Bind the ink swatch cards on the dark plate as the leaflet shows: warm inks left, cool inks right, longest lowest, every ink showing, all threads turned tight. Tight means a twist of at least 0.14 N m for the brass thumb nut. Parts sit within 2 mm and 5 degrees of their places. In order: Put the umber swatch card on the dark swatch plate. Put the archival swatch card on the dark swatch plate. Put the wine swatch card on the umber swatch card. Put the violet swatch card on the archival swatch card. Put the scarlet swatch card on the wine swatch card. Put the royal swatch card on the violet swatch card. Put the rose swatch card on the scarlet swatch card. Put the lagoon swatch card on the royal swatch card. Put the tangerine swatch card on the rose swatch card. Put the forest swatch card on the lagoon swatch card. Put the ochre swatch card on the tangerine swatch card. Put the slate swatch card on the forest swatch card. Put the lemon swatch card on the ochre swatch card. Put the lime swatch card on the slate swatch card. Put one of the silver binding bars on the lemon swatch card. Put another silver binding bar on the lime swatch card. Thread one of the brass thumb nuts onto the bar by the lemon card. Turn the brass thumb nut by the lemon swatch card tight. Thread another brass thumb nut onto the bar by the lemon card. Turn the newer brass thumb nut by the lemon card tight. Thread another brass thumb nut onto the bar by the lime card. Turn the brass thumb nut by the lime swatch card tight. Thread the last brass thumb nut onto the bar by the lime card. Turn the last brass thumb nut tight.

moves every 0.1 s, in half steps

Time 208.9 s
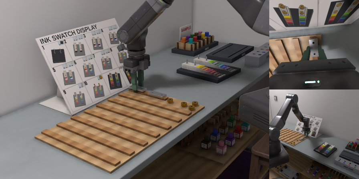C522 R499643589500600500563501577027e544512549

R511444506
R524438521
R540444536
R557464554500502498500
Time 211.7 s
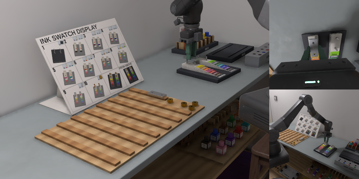C522 R560632649500600500570500571027e579510583

hold
hold
hold
R502502498
R502504498
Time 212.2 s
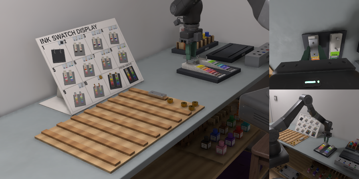C522 R560632648500600500570500571027e579510583

R502510498
R500514498
R502516498
R502512498
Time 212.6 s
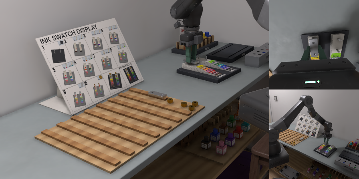C522 R560636648500600500570500571027e578512585

R500508498
hold
R496502497
hold
